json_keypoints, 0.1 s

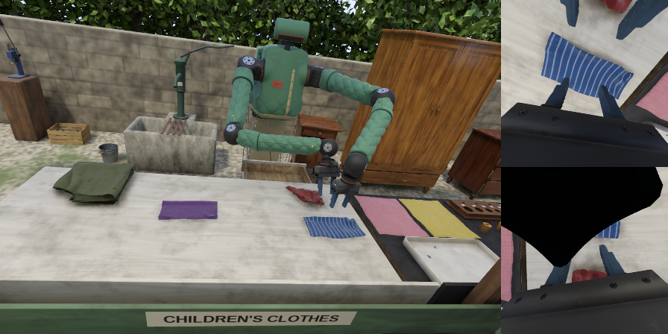R 885 121 923, 44 4 -90, 18 -98 4, 55. L 981 143 924, 0 -4 -100, -18 98 -4, 55. Base. Camera 1838 -406 1565, -86 14 -48, 9 99 12
{"right": {"points": [832.3, 115.9, 1030.6, 878.2, 157.6, 921.3, 891.6, 84.2, 924.4]}, "left": {"points": [980.9, 147.6, 1044.3, 974.2, 179.6, 922.8, 987.9, 105.7, 925.9]}, "base": [0.0, 0.0, 0.000]}

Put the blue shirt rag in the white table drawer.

{"right": {"points": [868.4, 140.5, 1011.7, 920.2, 178.9, 903.9, 924.6, 104.4, 905.3]}, "left": {"points": [1014.7, 152.2, 1024.8, 1014.2, 187.3, 904.1, 1018.8, 112.2, 905.7]}, "base": [-0.1, 0.0, 0.000]}
